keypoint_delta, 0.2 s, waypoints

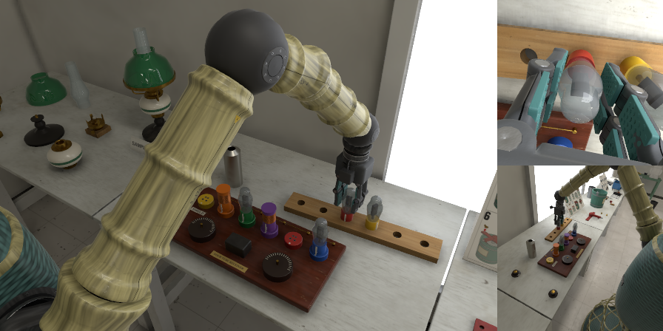R 235 763 801, -1 100 0, 77 1 -64, 37. Camera 852, -3 62 79, 100 5 0

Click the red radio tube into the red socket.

R498482500511499491491499507
